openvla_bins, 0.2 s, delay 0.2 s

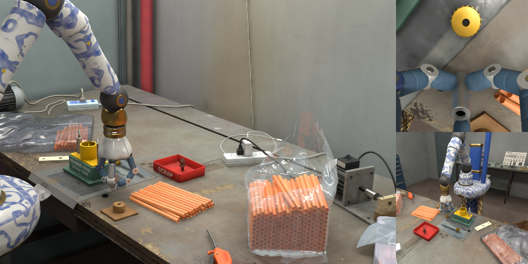R -223 149 1734, -3 95 32, 82 20 -53, 11, tips 0 -14 131, 12 6 132, -11 6 132. Base. Camera 718, 2 -95 -32

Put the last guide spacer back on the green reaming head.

128 128 128 128 128 128 0 128 128 128 128 128 128 128 128 128 128 128 128
